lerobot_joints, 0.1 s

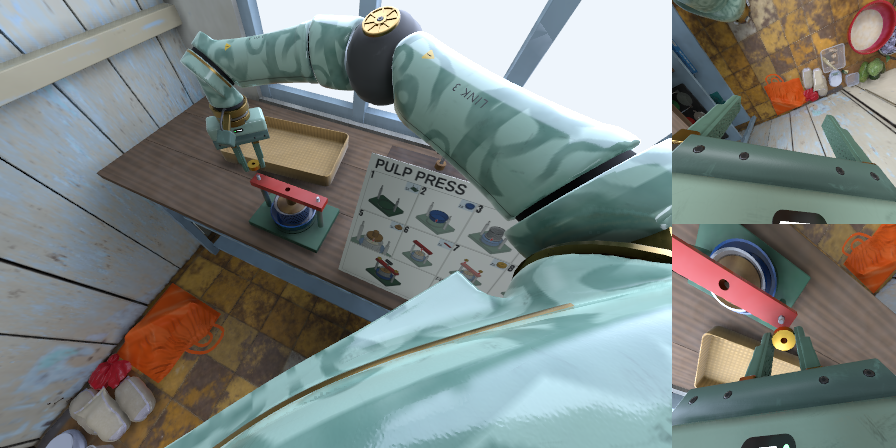R joints 105 2 -112 50 -99 93 -156, 615 -50 170, -1 0 -100, 14 99 0, 29. L joints 104 3 70 104 29 137 18, 326 554 330, 0 0 -100, 0 100 0, 110. Torso joints 277. Base. Head -28 58. Camera 152 -32 557, 47 -25 -85, -47 -88 0
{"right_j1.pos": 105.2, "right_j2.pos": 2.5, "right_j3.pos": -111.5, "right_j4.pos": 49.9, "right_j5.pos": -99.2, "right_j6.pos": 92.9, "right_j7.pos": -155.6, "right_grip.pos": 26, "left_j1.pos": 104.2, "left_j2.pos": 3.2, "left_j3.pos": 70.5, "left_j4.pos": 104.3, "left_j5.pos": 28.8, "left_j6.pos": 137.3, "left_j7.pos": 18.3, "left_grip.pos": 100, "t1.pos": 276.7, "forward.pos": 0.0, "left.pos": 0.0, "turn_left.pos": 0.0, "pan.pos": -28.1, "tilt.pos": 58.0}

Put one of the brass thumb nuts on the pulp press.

{"right_j1.pos": 105.2, "right_j2.pos": 3.2, "right_j3.pos": -111.4, "right_j4.pos": 51.5, "right_j5.pos": -99.4, "right_j6.pos": 92.4, "right_j7.pos": -154.4, "right_grip.pos": 0, "left_j1.pos": 104.2, "left_j2.pos": 3.2, "left_j3.pos": 70.5, "left_j4.pos": 104.4, "left_j5.pos": 28.7, "left_j6.pos": 137.3, "left_j7.pos": 18.3, "left_grip.pos": 100, "t1.pos": 276.7, "forward.pos": 0.0, "left.pos": 0.0, "turn_left.pos": 0.0, "pan.pos": -27.9, "tilt.pos": 58.0}
